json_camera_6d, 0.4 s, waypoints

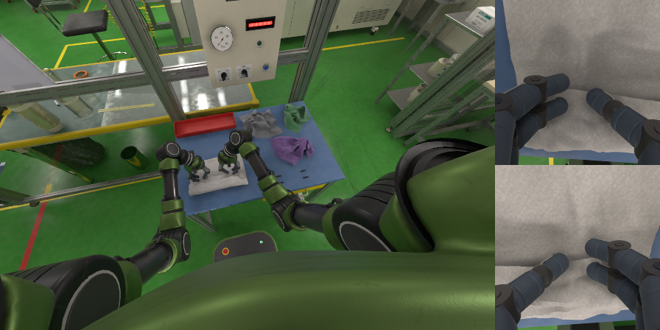R -89 32 879, 3 57 82, 97 -20 10, 14, tips 0 -16 146, 12 15 147, -12 15 147. L -238 62 862, 3 57 82, 97 -21 11, 15, tips 0 17 146, 12 -15 147, -12 -15 147. Base. Camera 1634, 0 -47 -88
{"right": {"position": [-0.089, 0.032, 0.879], "rotation": [-0.224, -0.795, 0.564, 0.974, -0.201, 0.104], "gripper": 0.014, "thumb": [0.000, -0.016, 0.146], "index": [0.012, 0.015, 0.147], "middle": [-0.012, 0.015, 0.147]}, "left": {"position": [-0.238, 0.062, 0.862], "rotation": [-0.234, -0.794, 0.560, 0.972, -0.208, 0.111], "gripper": 0.015, "thumb": [0.000, 0.017, 0.146], "index": [0.012, -0.015, 0.147], "middle": [-0.012, -0.015, 0.147]}, "base": [0.000, 0.000, 0.000]}

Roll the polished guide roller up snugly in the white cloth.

{"right": {"position": [-0.086, 0.033, 0.851], "rotation": [-0.225, -0.823, 0.522, 0.974, -0.200, 0.105], "gripper": 0.014, "thumb": [0.000, -0.017, 0.146], "index": [0.012, 0.016, 0.147], "middle": [-0.012, 0.015, 0.147]}, "left": {"position": [-0.234, 0.065, 0.834], "rotation": [-0.232, -0.823, 0.519, 0.972, -0.207, 0.107], "gripper": 0.014, "thumb": [0.000, 0.016, 0.146], "index": [0.012, -0.016, 0.147], "middle": [-0.012, -0.016, 0.147]}, "base": [0.000, 0.000, 0.000]}
